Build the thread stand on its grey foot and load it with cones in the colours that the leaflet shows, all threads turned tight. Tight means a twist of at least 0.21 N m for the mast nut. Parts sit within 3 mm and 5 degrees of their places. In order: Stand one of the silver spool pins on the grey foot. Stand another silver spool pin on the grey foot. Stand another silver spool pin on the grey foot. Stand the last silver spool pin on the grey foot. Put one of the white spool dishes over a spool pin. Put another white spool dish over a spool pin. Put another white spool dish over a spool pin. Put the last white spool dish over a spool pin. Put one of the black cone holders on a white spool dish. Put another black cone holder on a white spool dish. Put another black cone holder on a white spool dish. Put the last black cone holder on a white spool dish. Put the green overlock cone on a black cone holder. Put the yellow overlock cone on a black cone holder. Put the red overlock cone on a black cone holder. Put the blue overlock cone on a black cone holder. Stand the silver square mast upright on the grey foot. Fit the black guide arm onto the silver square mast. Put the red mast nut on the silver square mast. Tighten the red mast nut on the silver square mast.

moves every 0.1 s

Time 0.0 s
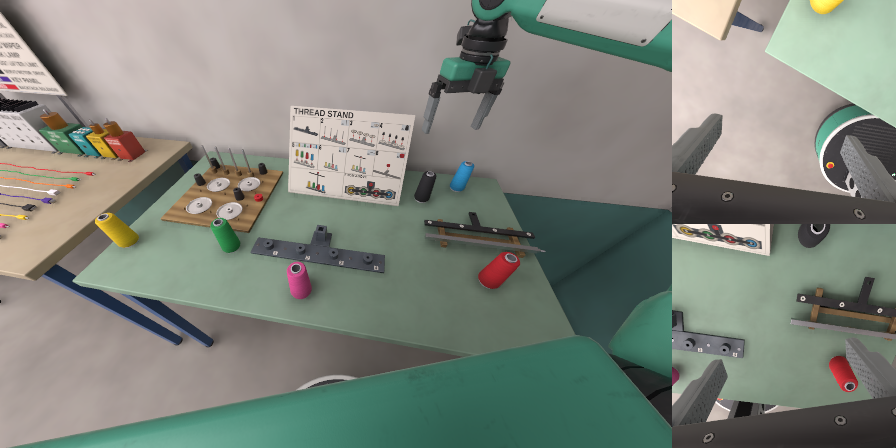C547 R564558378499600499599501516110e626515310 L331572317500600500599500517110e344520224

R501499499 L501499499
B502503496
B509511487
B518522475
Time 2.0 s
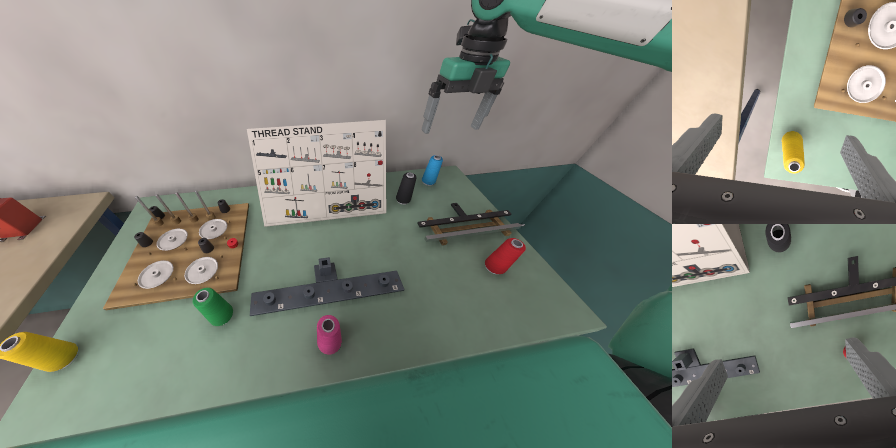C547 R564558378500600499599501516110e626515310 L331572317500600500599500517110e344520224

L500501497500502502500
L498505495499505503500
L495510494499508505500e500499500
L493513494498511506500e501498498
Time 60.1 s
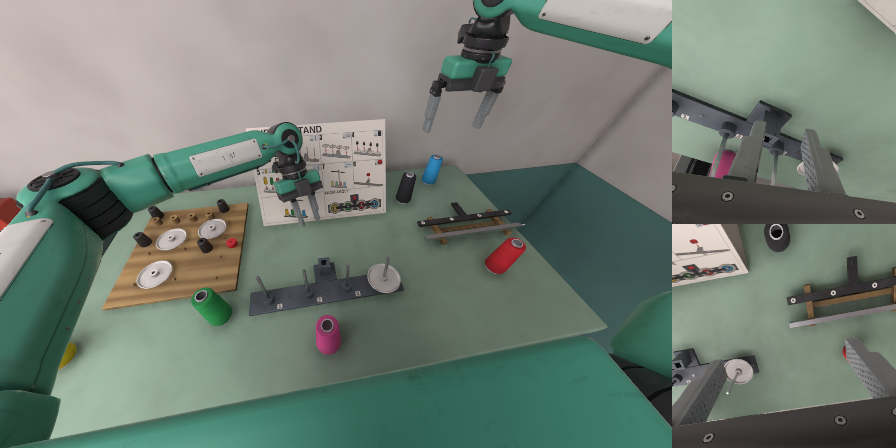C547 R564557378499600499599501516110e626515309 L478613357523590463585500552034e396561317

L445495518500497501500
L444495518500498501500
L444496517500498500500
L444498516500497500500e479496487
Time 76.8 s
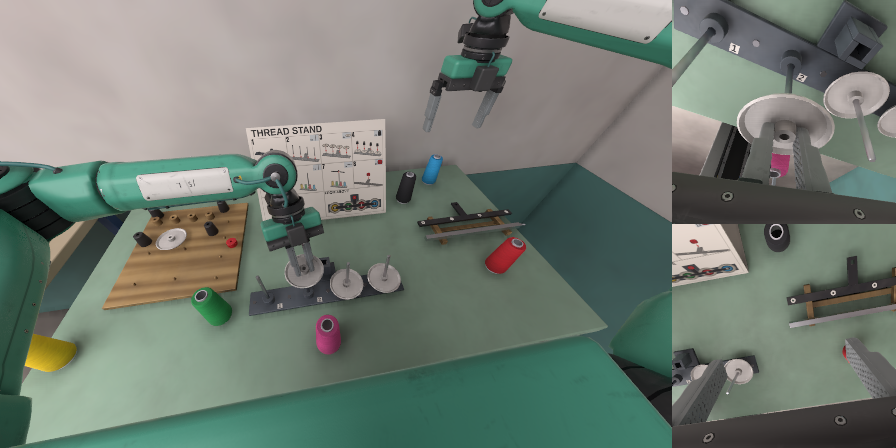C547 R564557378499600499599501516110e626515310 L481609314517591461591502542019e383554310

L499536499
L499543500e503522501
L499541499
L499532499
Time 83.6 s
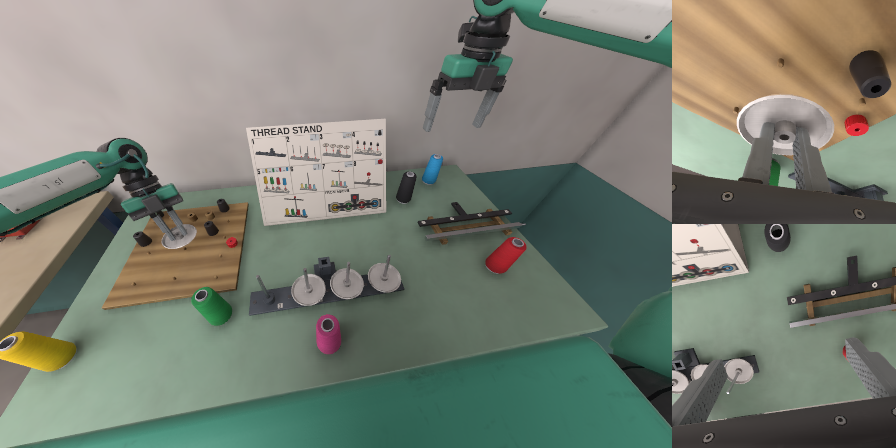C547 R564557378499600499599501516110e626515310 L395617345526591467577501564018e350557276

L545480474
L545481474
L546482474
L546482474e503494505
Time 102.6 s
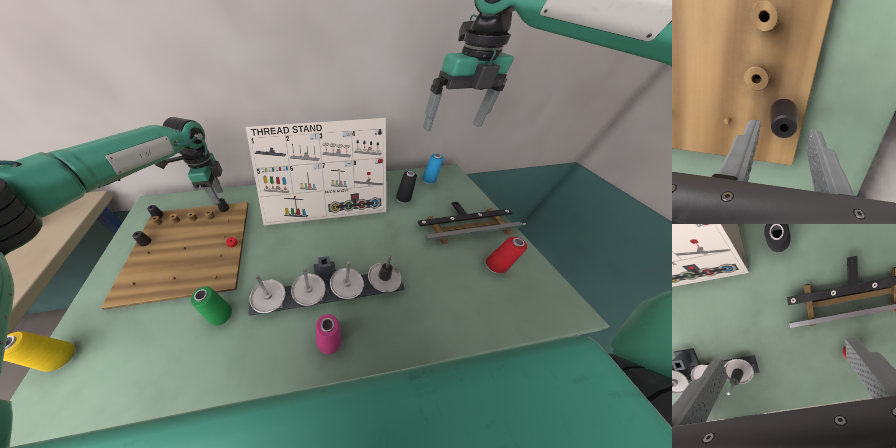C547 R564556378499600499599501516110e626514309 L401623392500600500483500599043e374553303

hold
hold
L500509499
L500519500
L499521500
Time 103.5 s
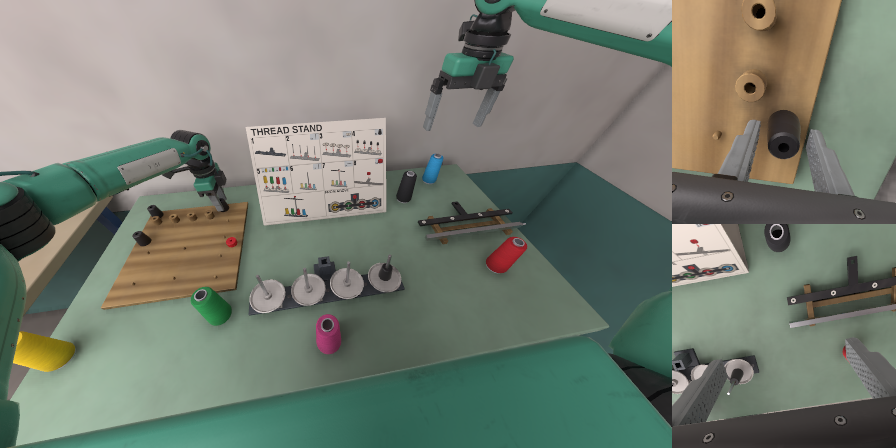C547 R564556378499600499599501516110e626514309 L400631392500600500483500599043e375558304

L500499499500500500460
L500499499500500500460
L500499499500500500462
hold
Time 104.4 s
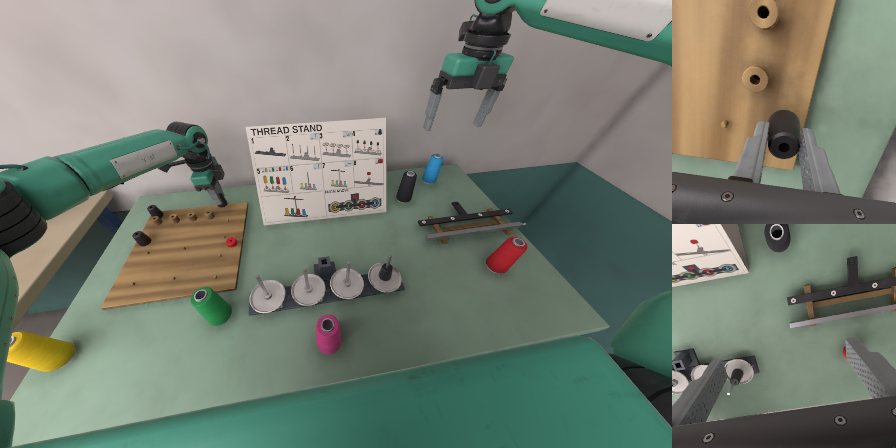C547 R564556378499600499599501516110e626514309 L401624392500600500483500599028e374555303

L518454485500503501500
L528455478500504501500
L535461473500503500500
L539469471499503499500
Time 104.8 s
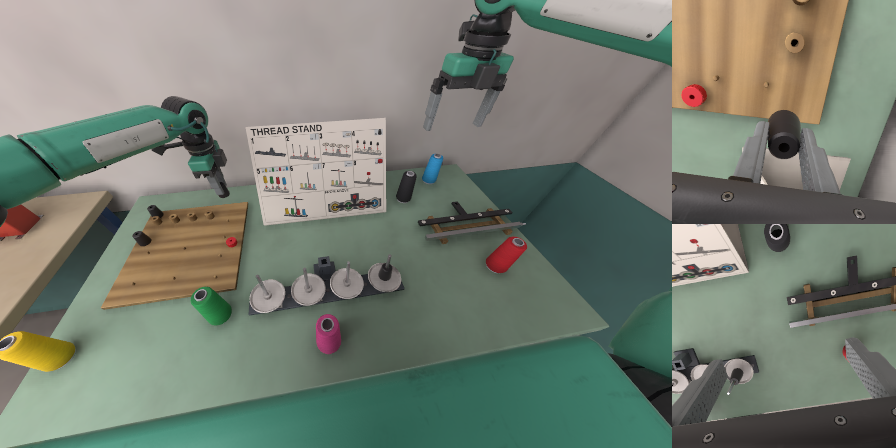C547 R564556378499600499599501516110e626514309 L413607383499600501488499599028e371546300

L542473469499503499500
L544478467499503500500e503486500
L544482466499503500500e505485501
L545484466499503500500
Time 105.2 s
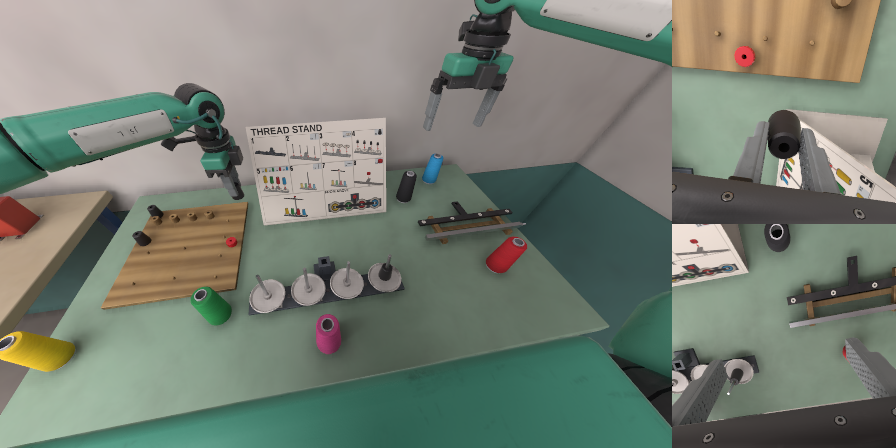C547 R564556378499600499599501516110e626514309 L429599372499600500492500600028e371539299

L546486466499503500500
L547488466500503500500
L547490465500503499500
L546492465499503499500
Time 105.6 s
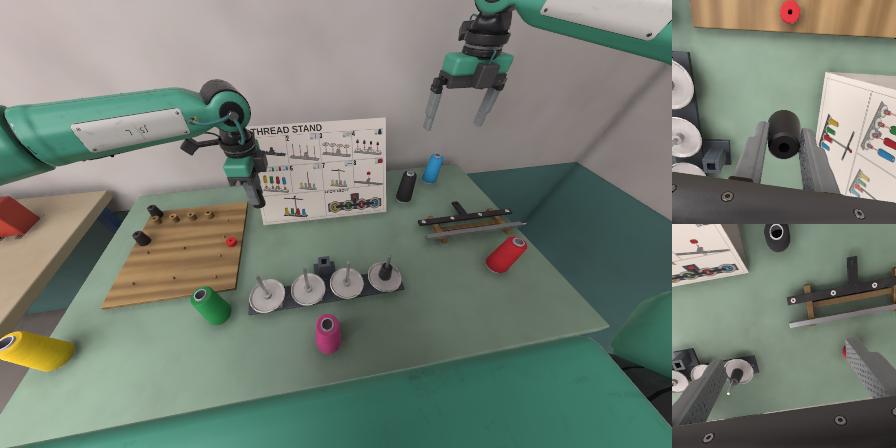C547 R564556378499600499599501516110e625514309 L451593356499600500497500600028e375535301

L547493464499503499500
L547494465499503500500
L547495465500503500500e526491515
L546497465500503500500e528490515
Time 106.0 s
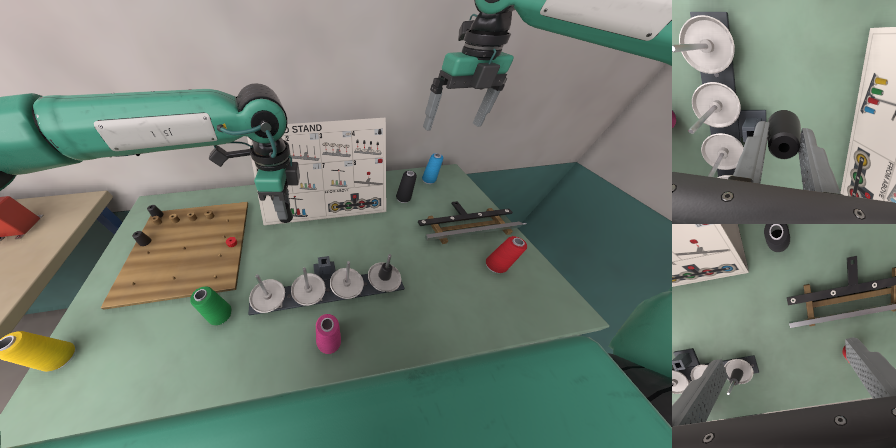C547 R564556378499600499599501516110e625514309 L471591342499600500501500600028e384532307

L546499464500503500500e530492515
L546501465499503500500e533495516
L546503465499503499500
L544507467500503499500
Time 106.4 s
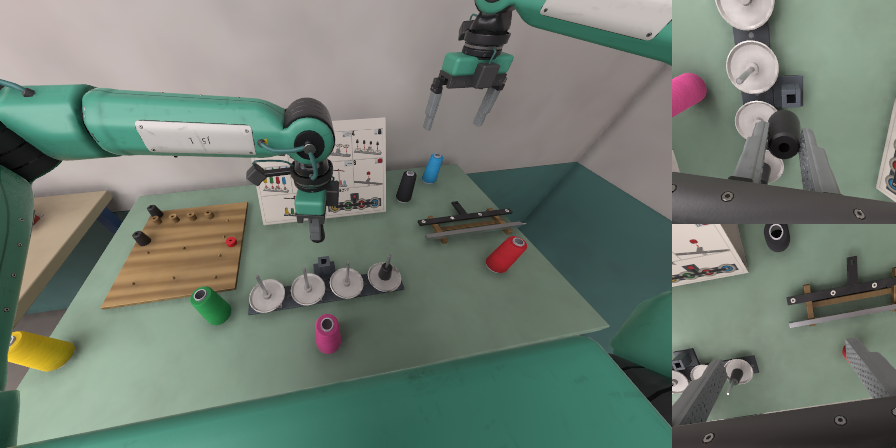C547 R564556378499600499599501516110e625514309 L490592328499600500505500600028e397528313

L539512470500503500500
L526516479
L513518488
L504512495500501499500
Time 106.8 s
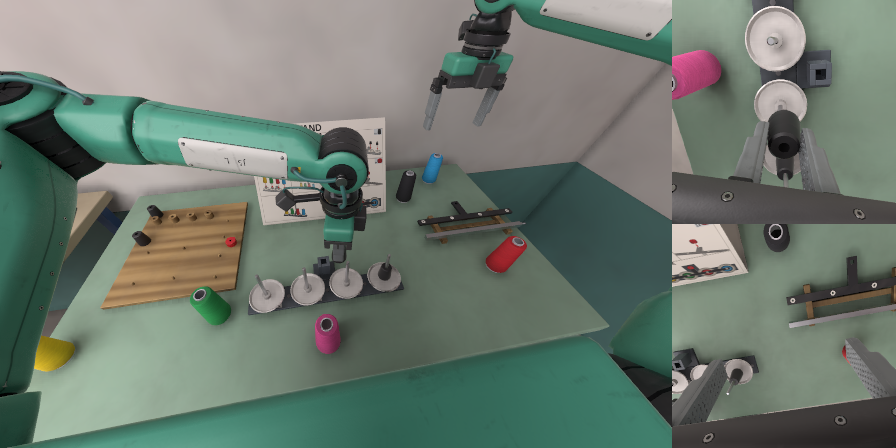C547 R564556378499600499599501516110e625514310 L500599321498600500508501600028e408530318

hold
hold
hold
L507502498
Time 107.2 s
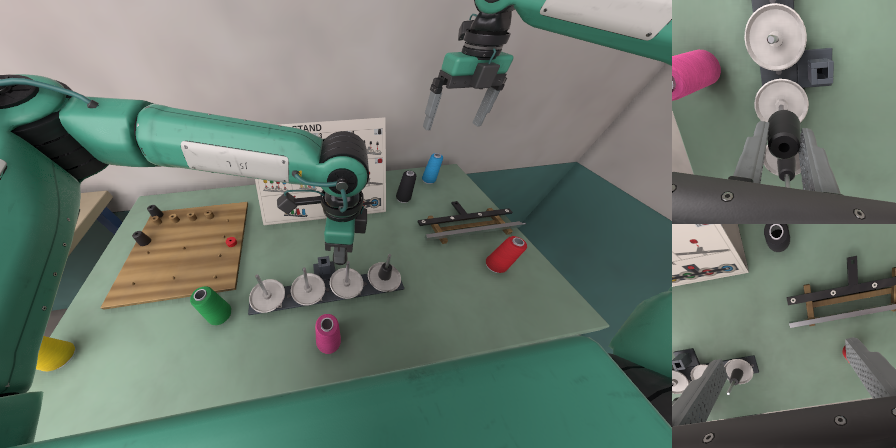C547 R564556378499600499599501516110e625514310 L500599321499600500508500600028e409531318

L513506497
L512509497
L505510498501500499500
L500515498
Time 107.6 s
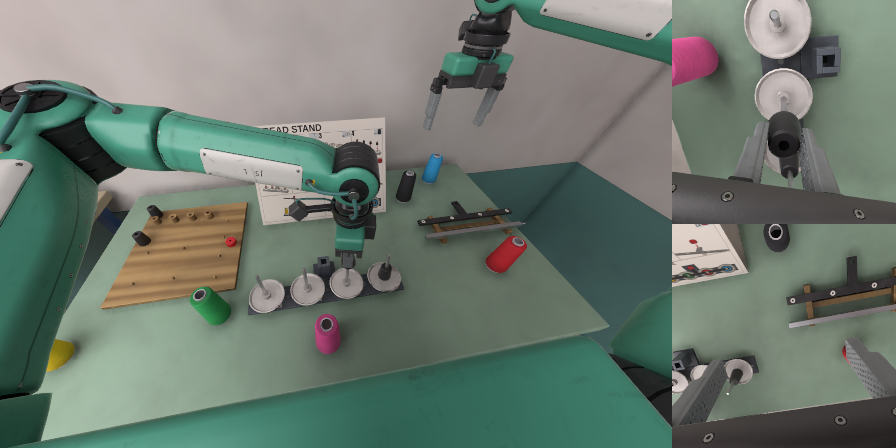C547 R564556378499600499599501516110e625514309 L504603320499600500508500600028e413532320

L499523498
L499531499
L499537499e504520505
L499534499e504518504
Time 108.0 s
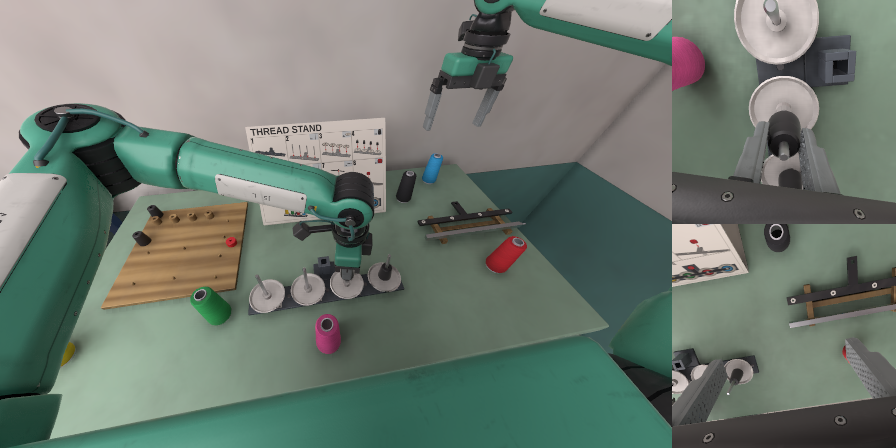C547 R564556378499600499599501516110e625515309 L504618320499600500508500600028e414540322

L499525499e503514503
L500517499e502511502
L499511499e502507501
L499506499
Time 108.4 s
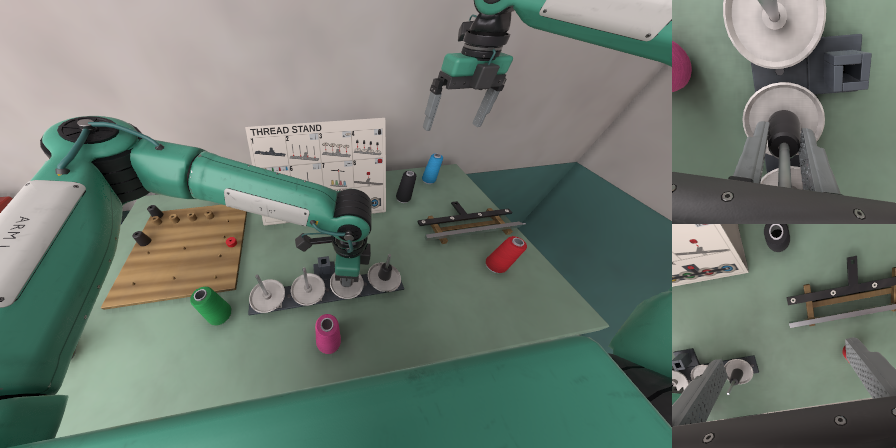C547 R564556378499600499599501516110e625514310 L504624320499600500508500600028e415544323

L499502499
hold
hold
L499499499
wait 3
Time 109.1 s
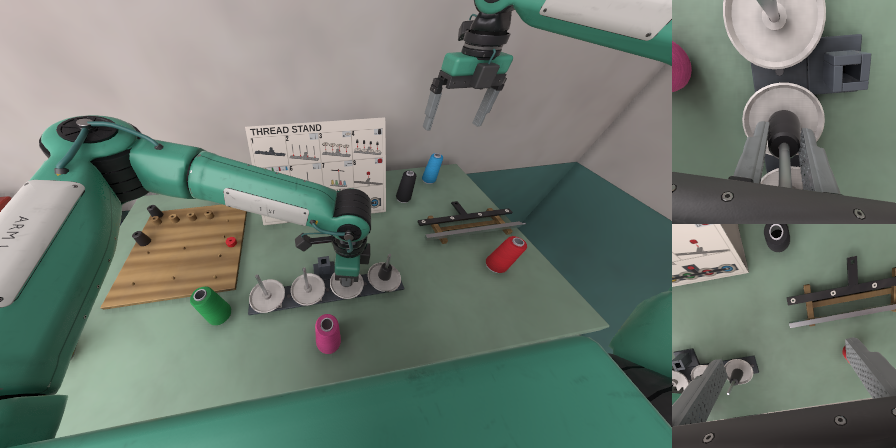C547 R564556378499600499599501516110e625514309 L504624320499600500508500600028e415543323

L499499499500500500516
hold
hold
hold
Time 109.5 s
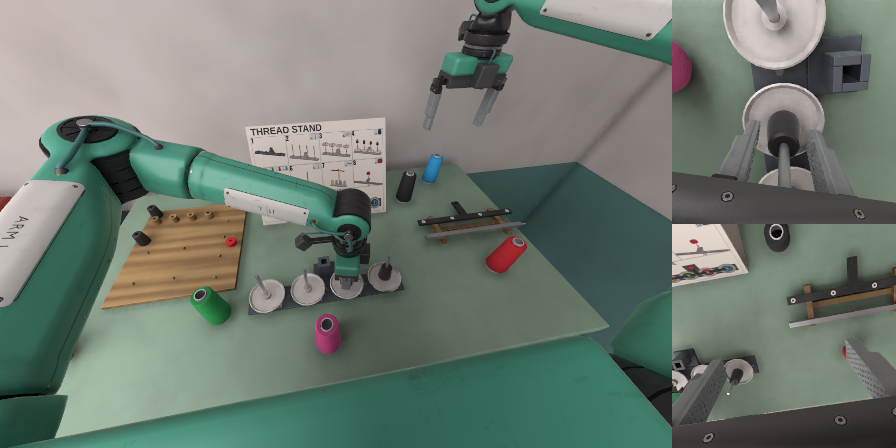C547 R564556378499600499599501516110e625514309 L504624320499600500508500600044e415543323

L499495499
L499485499
L494473500500499500500
L483462503500498500500
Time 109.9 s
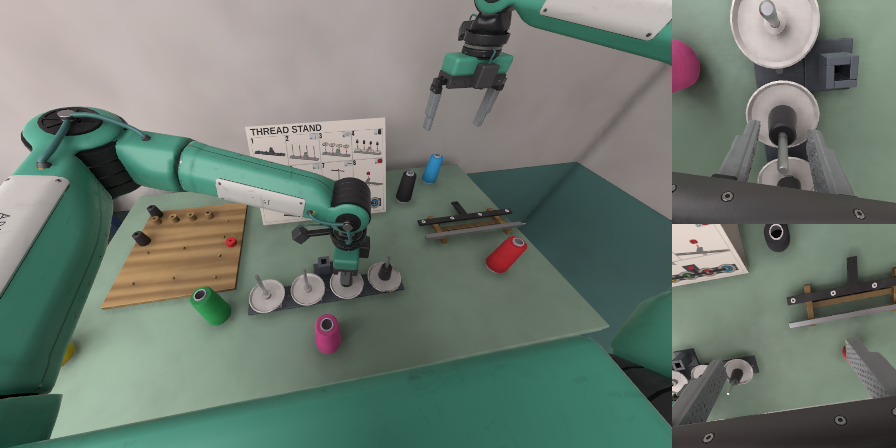C547 R564556378499600499599501516110e625514309 L503616320499600500507500600044e414540322

L471459506500498500500
L460464508500498500500
L453472509500497500500
L449479511500497500500
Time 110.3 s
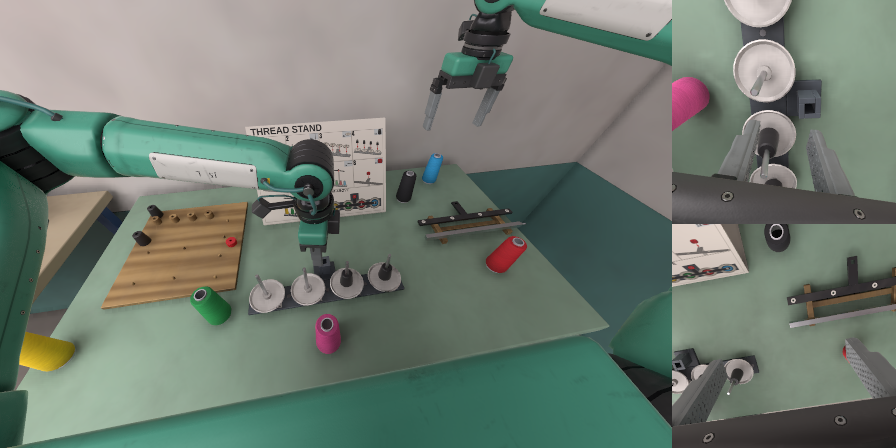C547 R564556378499600499599501516110e625514310 L486603324500600500504500600044e397533315

L447484512500498500500e452495474
L447489512500498500500e456498473
L446491512500497501500e457502472
L445494512500497501500e460504471
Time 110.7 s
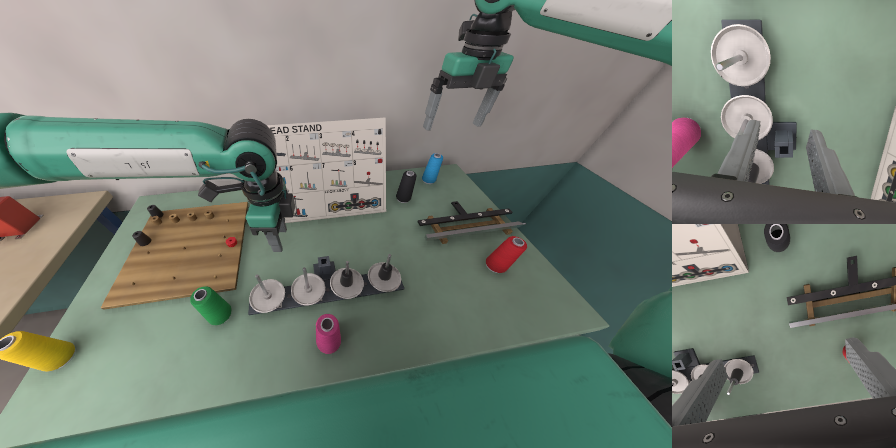C547 R564556378499600499599501516110e625514309 L464598330500600500500500600044e378532303

L444496513e461505469
L445497512500498500500e465507469
L445499512500497500500e467508468
L445500512e470510469
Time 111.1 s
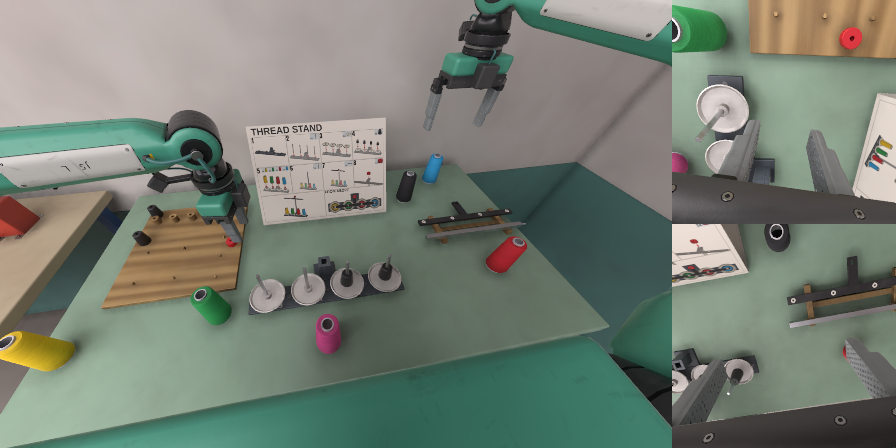C547 R564556378499600499599501516110e626514310 L441597335500600500497500600044e363534289

L445501512500498501500e474510471
L446503512500497501500e477509472
L445505512501497500500e480508472
L445505513501498500500
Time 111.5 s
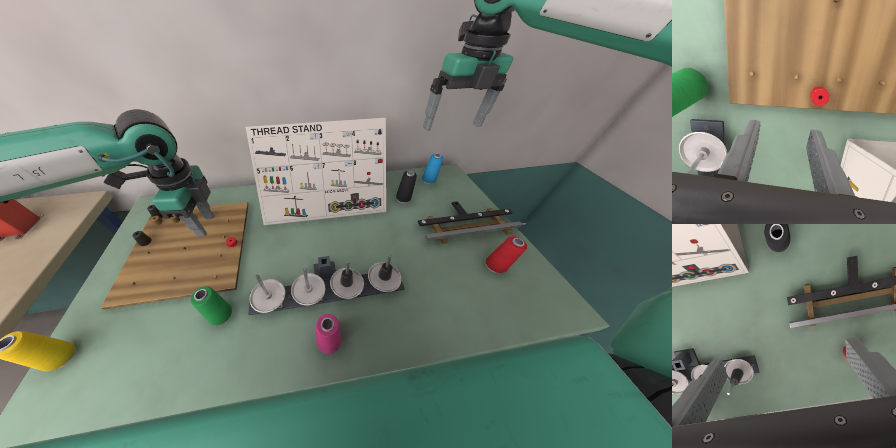C547 R564556378499600499599501516110e626514310 L418599340500600500494500600044e352538277

L446505513500498501500
L447507512500497501500
L446508512
L446509512501497500500
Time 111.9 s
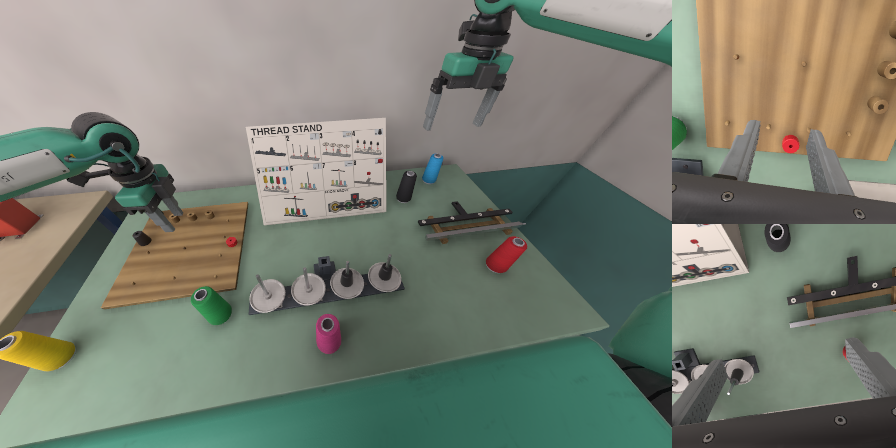C547 R564556378499600499599501516110e626514310 L396603346500600500490500600044e347543267

L447511511500497500500e494507489
L447512512500497501500e496505492
L448514512e497505494
L449516512501498501500
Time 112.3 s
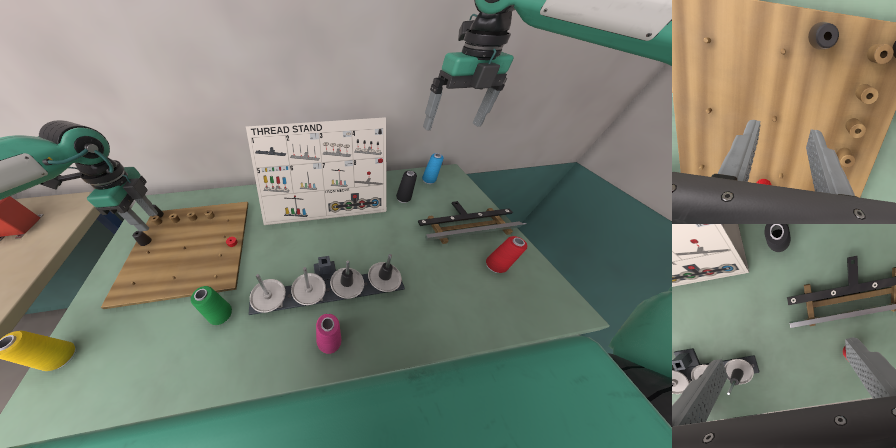C547 R564556378499600499599501516110e626514310 L373608351500600500487500599044e344546263

L450519511501497500500
L453522510
L459525509500498501500
L474524507500498501500
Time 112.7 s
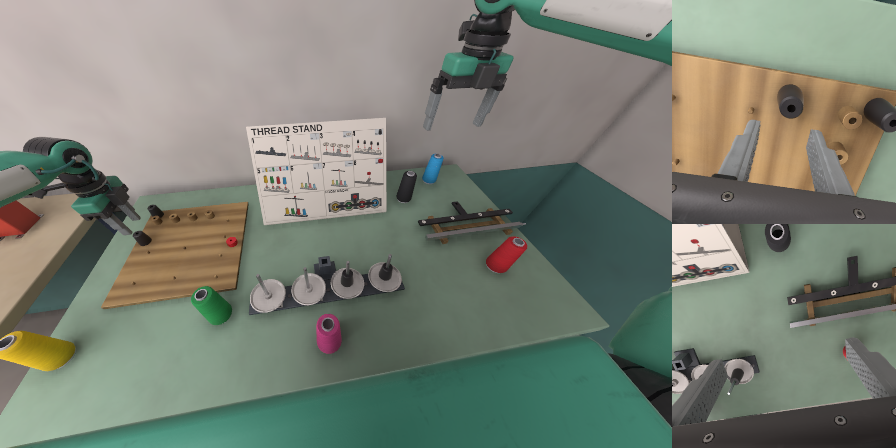C547 R564556378500600499599501516110e626514310 L355619355500600499483501599044e344550263

L486519504
L496509501
hold
L501499499
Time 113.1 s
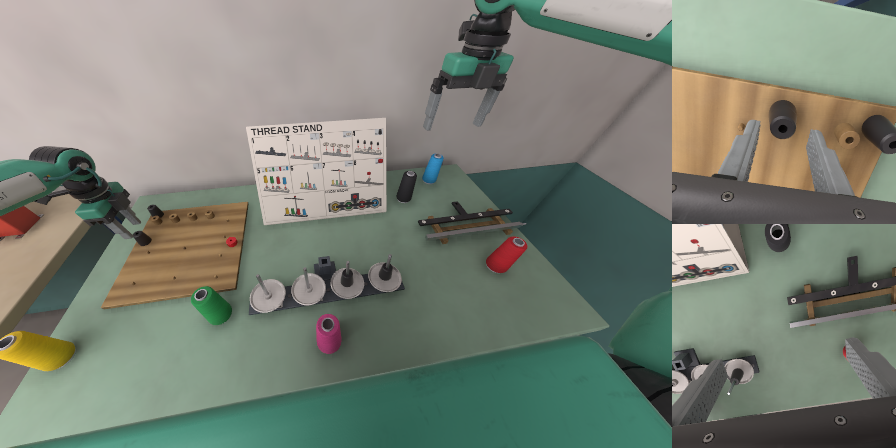C547 R564556378500600499599501516110e626514310 L353622356500600500483500599044e344552264

hold
L501503499
L501512499
L501519499
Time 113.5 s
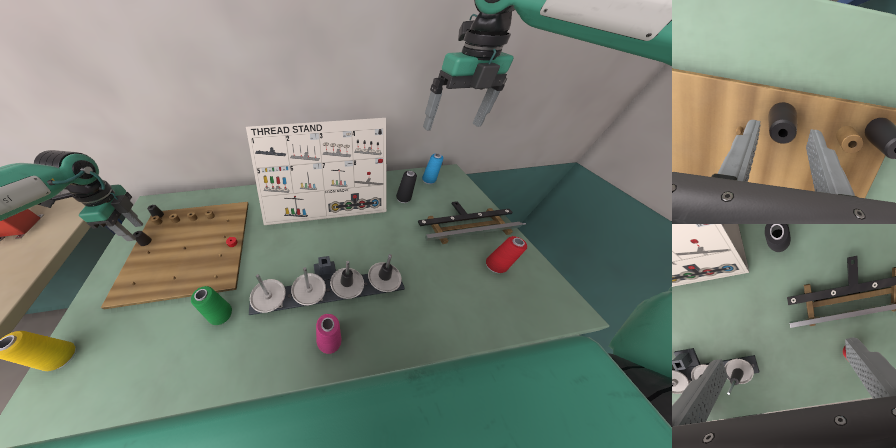C547 R564556378499600499599501516110e626514310 L353626356500600500483500599044e344553264

L501519499
L501513499
L501506499
hold
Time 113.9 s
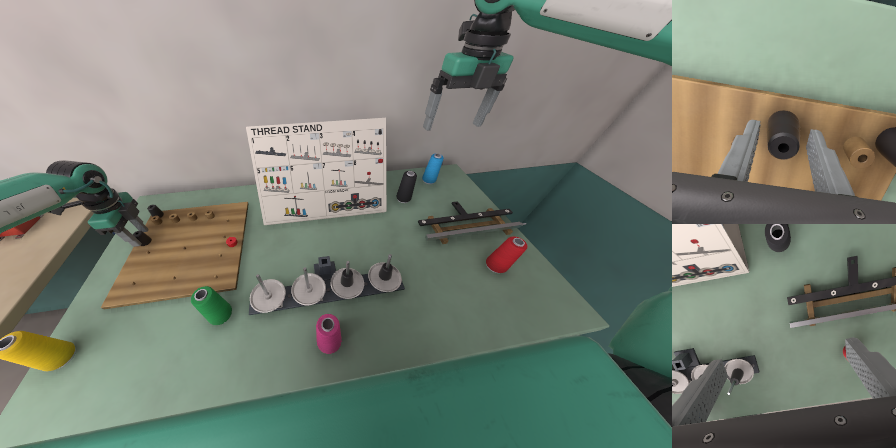C547 R564556378500600499599501516110e626514310 L353631356500600500483500599044e345555265

hold
L500498499501500500460
L500499499501500500460
L500499499500500500468
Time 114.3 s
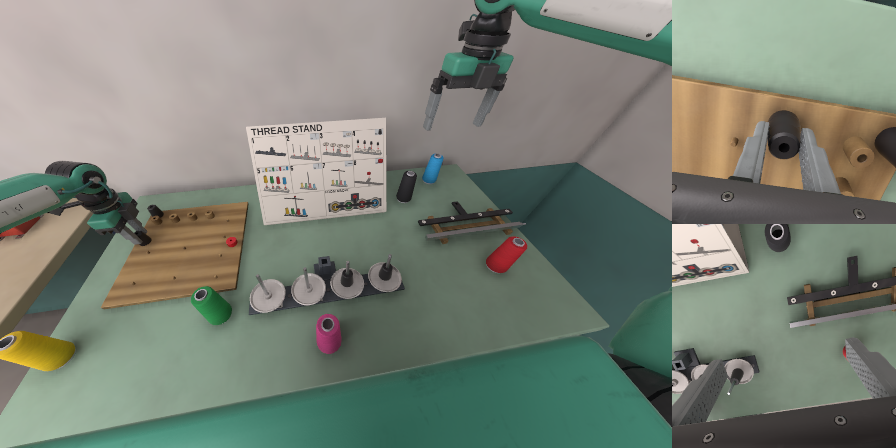C547 R564556378500600499599501516110e626514310 L353631355500600500483500599028e345555264

L501499499
hold
hold
hold
L503488498e501493502
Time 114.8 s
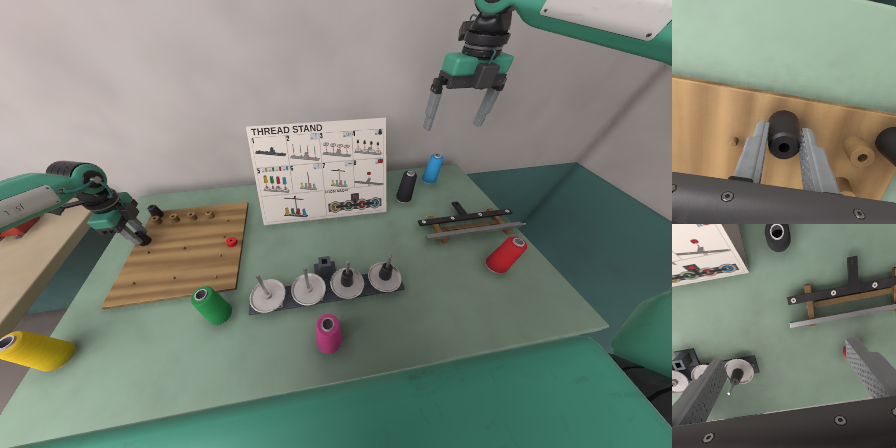C547 R564556378500600499599501516110e626514310 L353631355500600500483500599028e345555264

L509477497500501500500
L522470492500503500500
L536472487500505500500
L546474485500506500500
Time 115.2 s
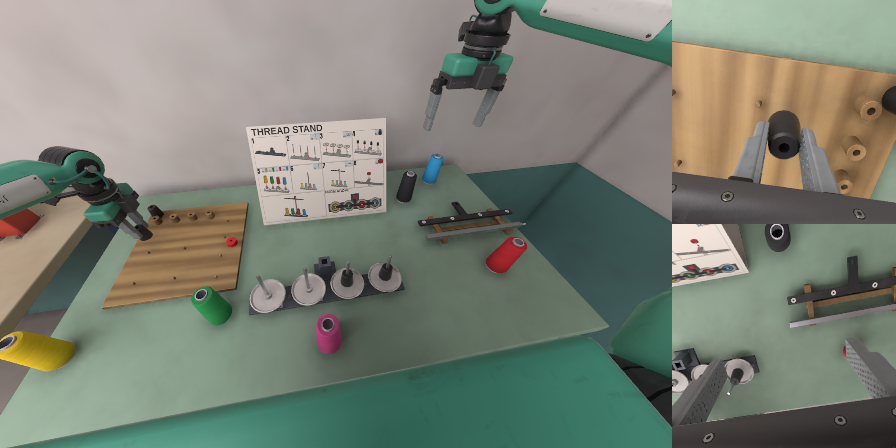C547 R564556378500600499599501516110e626514310 L364620352500600501488499599028e344551262

L551477484500507500500
L553479483499507500500
L552481483499506500500e504491508
L554482482499506500500e505489510
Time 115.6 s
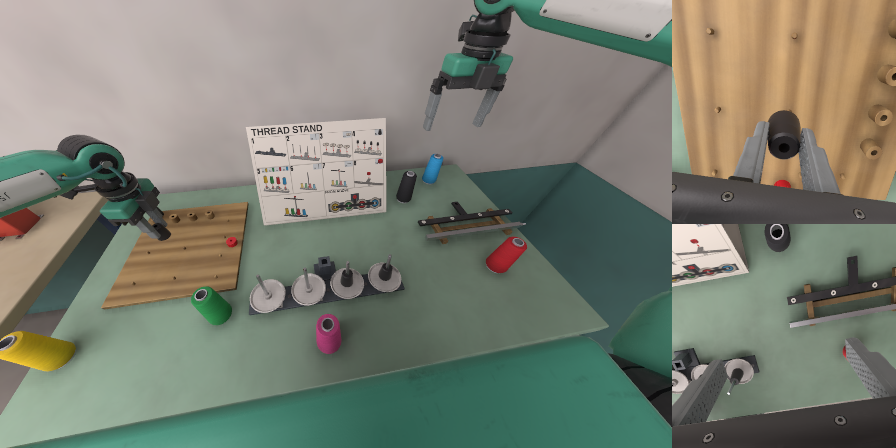C547 R564556378500600499599501516110e626514310 L385611346499600500497500600028e344548262

L554483482500506499500e507490513
L554484482500507499500
L554485482500507500500
L554485483499506500500
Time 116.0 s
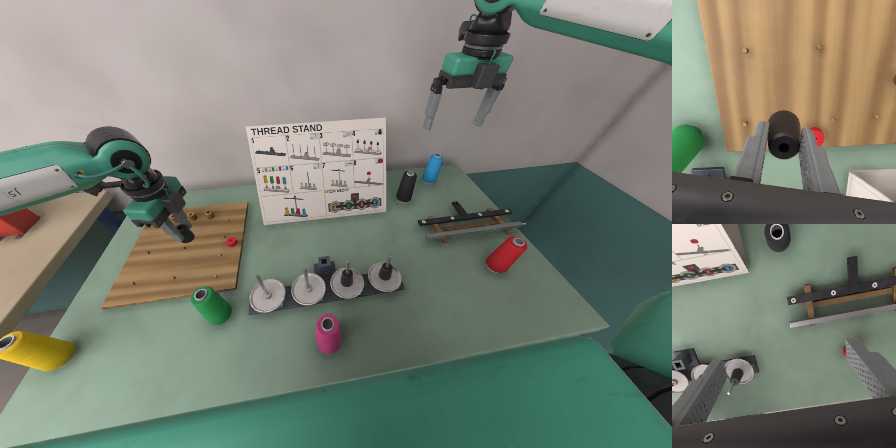C547 R564556378500600499599501516110e626514310 L407605339499600501507500600028e347544267

L554485483499506499500
L554486482500507499500e517487526
L554487482500507500500
L554488482500506500500
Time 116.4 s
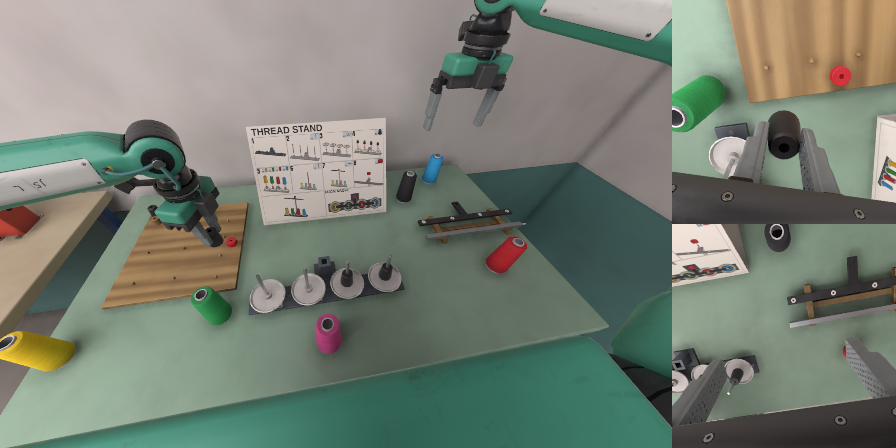C547 R564556378500600499599501516110e626514310 L430600332499600500516500599028e353538277

L554489483500506500500
L554490482499506500500e528487533
L554490482499506499500e532486533
L554492482500506499500e535488533
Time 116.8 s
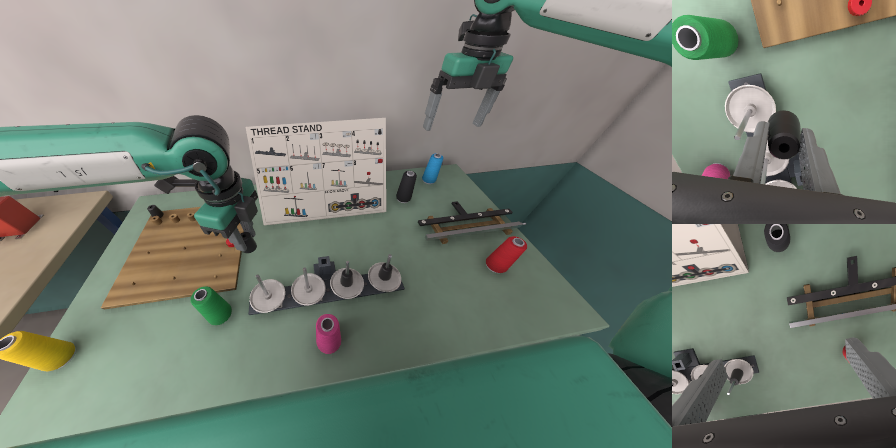C547 R564556378499600499599501516110e625514310 L450596326498600500523501597028e365533291

L554493482500507500500e539490534
L551497482500507500500e541493532
L546502484500506499500e537496527
L532510489500504499500
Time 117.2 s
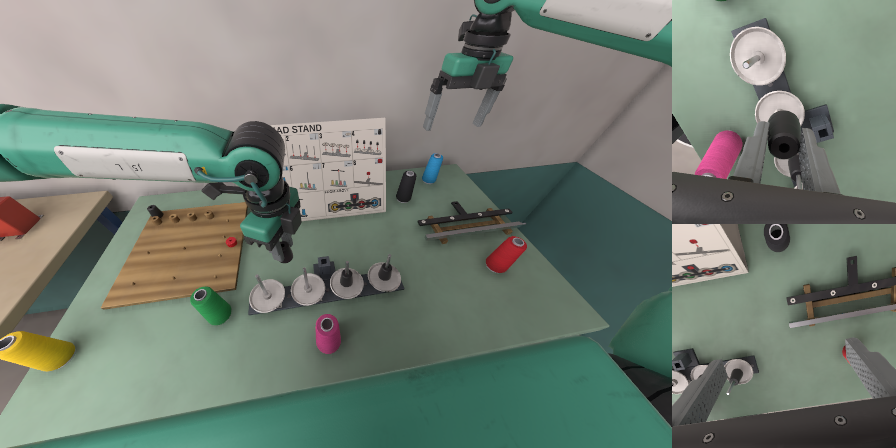C547 R564556378499600499599501516110e625514310 L473596319498600500533500594028e381529304

L517515493
L505511497
L500504498
hold
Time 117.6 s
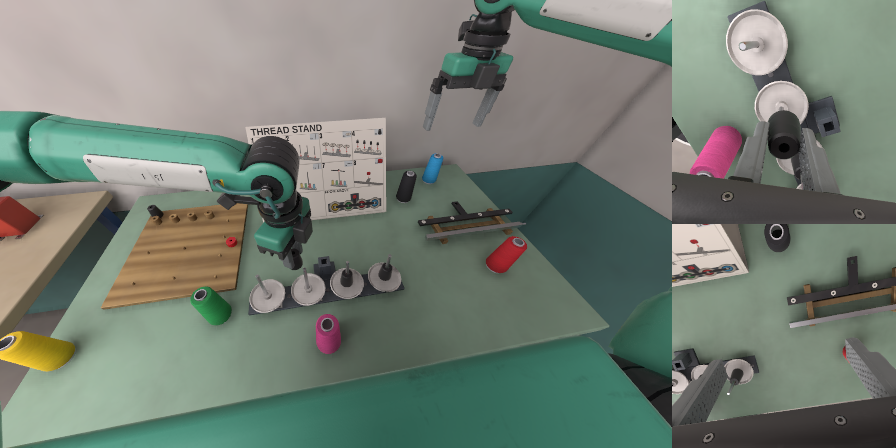C547 R564556378499600499599501516110e625514309 L476600318499600500534500594028e385531308

hold
L508502497
L514505494
L513507494
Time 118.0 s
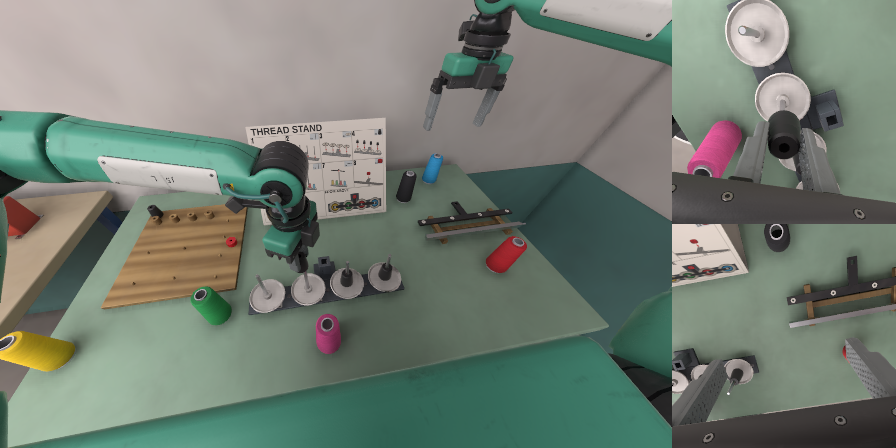C547 R564556378499600499599501516110e626514310 L479601317499600500534500594028e388531310

L506509497
L501515498
L499522499
L499532499
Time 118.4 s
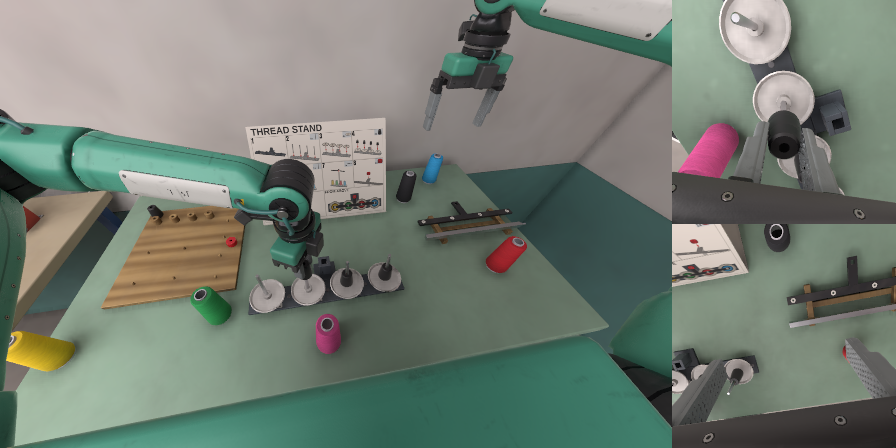C547 R564556378499600499599501516110e625514310 L481609316499600500534500594028e390535312

L499537499e504521506
L499533499e504518505
L500525499e503514504
L500518499
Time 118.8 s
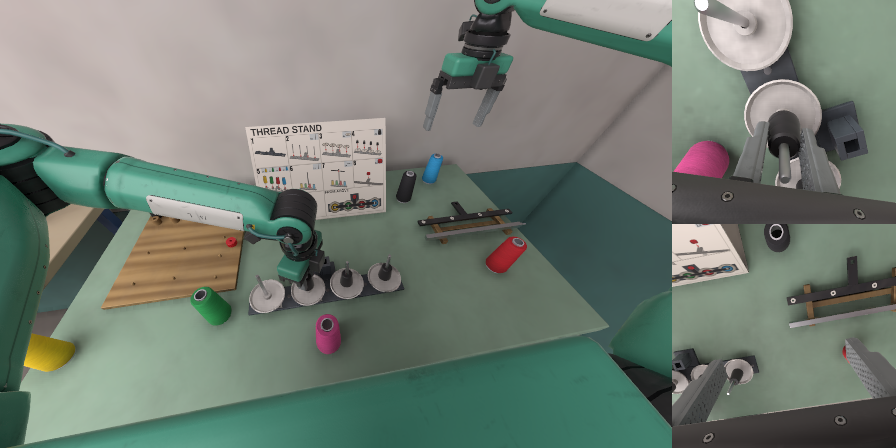C547 R564556378499600499599501516110e625515309 L481622316499600500534500594028e391543314

L499512498
L499506499
hold
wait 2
L499499499
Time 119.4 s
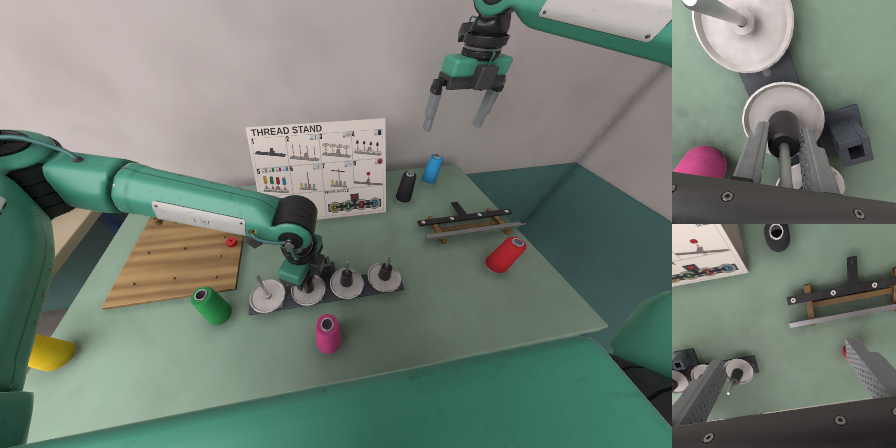C547 R564556378499600499599501516110e625515310 L480624316499600500534500594028e392544314

hold
hold
hold
L500500499500500500516
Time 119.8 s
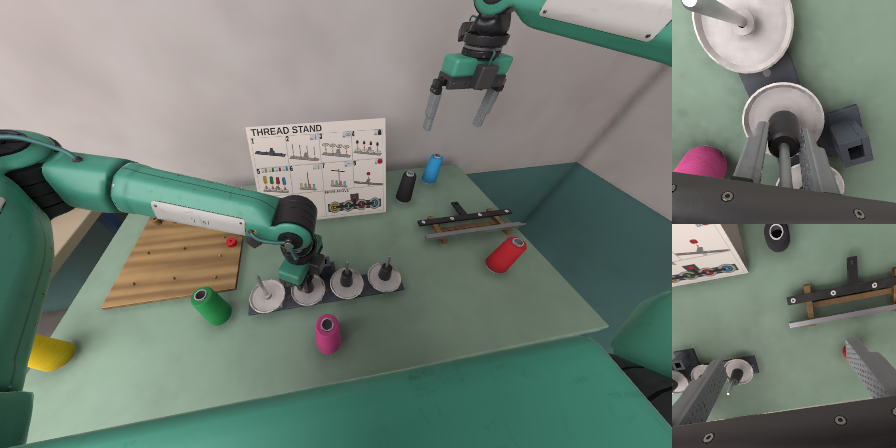C547 R564556378499600499599501516110e625514310 L480624316499600500534500594028e391544314

hold
hold
hold
hold
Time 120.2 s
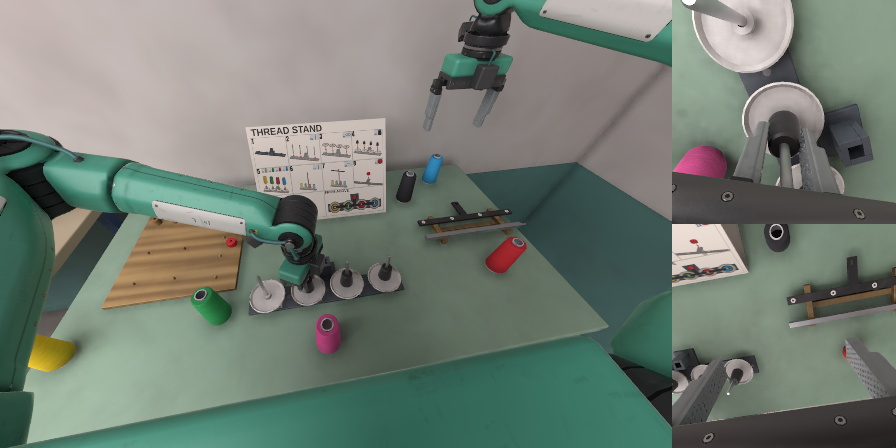C547 R564556378499600499599501516110e625514310 L481624316499600500534500594029e392544314

hold
hold
L499499499
L498495499
L497486500
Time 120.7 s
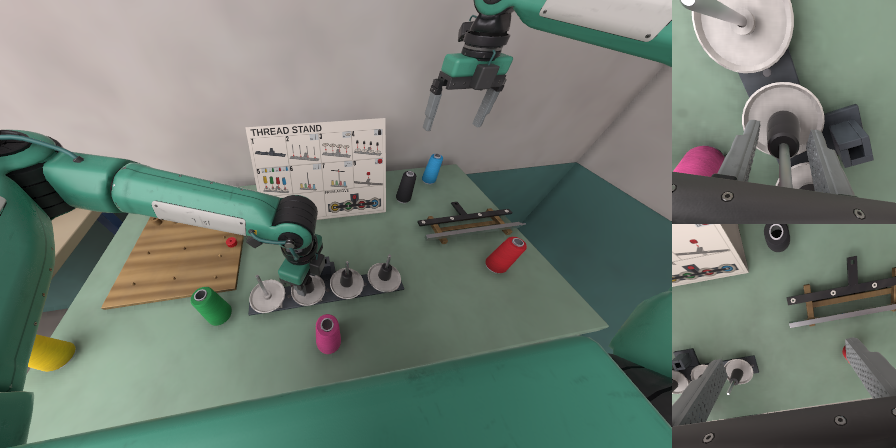C547 R564556378499600499599501516110e625514309 L480624316499600500534501594044e391544314

L490477503
L478473510501502500500
L465476517500503500500
L457481521500503500500
